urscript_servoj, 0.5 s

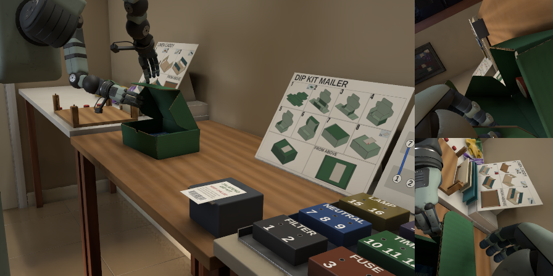R joints 149 -1 23 127 -8 17 -37, 444 -4 1042, 18 2 -98, 61 78 13, 62, tips 13 2 104, 18 76 105, 4 77 105, -11 77 102. L joints 100 33 8 116 -65 4 -173, 452 86 935, 83 -39 -40, 35 92 -18, 0, tips 13 -30 104, 17 -40 104, 4 -41 105, -10 -48 101. Torso joints 785. Base. Camera -253 -1259 1198, 58 78 -25, 80 -60 0
servoj([2.5984, -0.0143, 0.4058, 2.2177, -0.1364, 0.3031, -0.6521]) # right
rq_move(58) # right
set_thumb([0.013, 0.002, 0.104]) # right
set_index([0.018, 0.076, 0.105]) # right
set_middle([0.004, 0.077, 0.105]) # right
set_ring([-0.011, 0.077, 0.102]) # right
servoj([1.7404, 0.5697, 0.1316, 2.0177, -1.1331, 0.0688, -3.0233]) # left
rq_move(255) # left
set_thumb([0.013, -0.030, 0.104]) # left
set_index([0.017, -0.040, 0.104]) # left
set_middle([0.004, -0.041, 0.105]) # left
set_ring([-0.010, -0.048, 0.101]) # left
set_torso([0.785])
set_base([0.000, 0.000, 0.0000])

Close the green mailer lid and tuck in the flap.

servoj([2.5666, -0.0009, 0.3801, 2.1878, -0.1591, 0.2904, -0.7135]) # right
rq_move(56) # right
set_middle([0.004, 0.076, 0.105]) # right
set_ring([-0.011, 0.078, 0.102]) # right
servoj([1.7386, 0.5685, 0.1327, 2.0134, -1.1316, 0.0677, -3.0199]) # left
set_thumb([0.014, -0.033, 0.103]) # left
set_index([0.017, -0.036, 0.102]) # left
set_middle([0.004, -0.040, 0.105]) # left
set_base([0.000, 0.000, 0.0002])
